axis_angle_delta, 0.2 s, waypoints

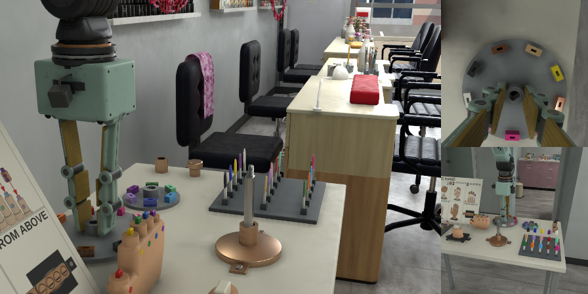R 901 -74 887, 0 0 -100, 100 -9 0, 29. Camera 515 586 1215, 26 -93 -28, -96 -27 2

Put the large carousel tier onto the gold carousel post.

position: -0.4 0.0 3.8; rotation: 0.00 -0.01 -1.00 7.9; gripper: 0.0
